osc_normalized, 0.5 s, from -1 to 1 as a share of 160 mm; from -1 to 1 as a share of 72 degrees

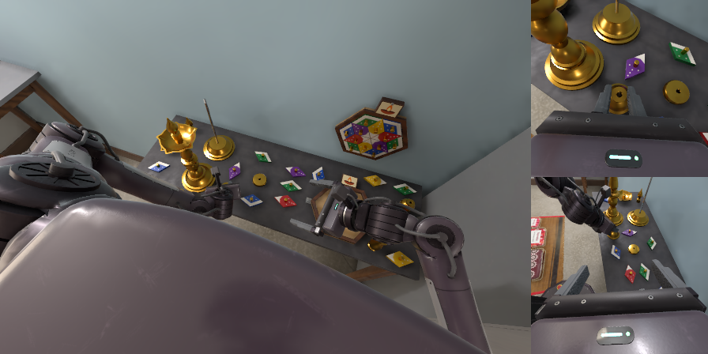R 368 39 258, 14 77 -62, 98 -3 18, 110. L 388 338 62, 56 41 -72, 59 -81 0, 27. Base. Camera 113 31 816, 43 22 -88, 45 -89 0

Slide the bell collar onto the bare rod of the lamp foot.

[0.000, 0.000, 0.000, 0.000, 0.000, 0.000, -1.00, 0.166, -0.122, 0.621, -0.002, 0.000, 0.099, 1.00, 0.000, 0.000, 0.000]
